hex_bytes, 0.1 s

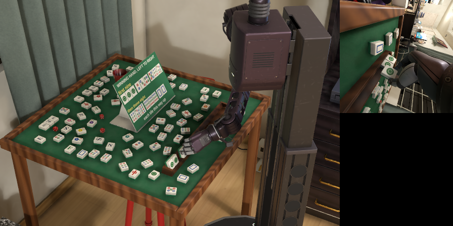R 50 1296 1632, -73 54 41, -49 0 -87, 14, tips 13 20 104, 13 56 105, 6 38 53, -8 34 48, -18 34 43. Base. Camera 1367, 0 57 82, 100 0 0

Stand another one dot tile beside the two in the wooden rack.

82480E833800800800FFF800800800800800800800800800800800800800800800800800800
